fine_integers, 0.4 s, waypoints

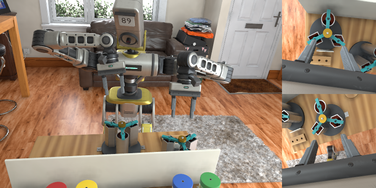R 377 -58 244, 32 16 -93, 0 -99 -17, 57. L 496 210 217, 34 -1 -94, -3 -100 1, 60. Base. Camera 1234 11 675, -89 4 -45, 2 100 6
37747,-5840,24354,-29346,436,-4802,5672,49564,20975,21749,30846,-376,5423,5951,0,0,0

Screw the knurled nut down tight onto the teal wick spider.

done
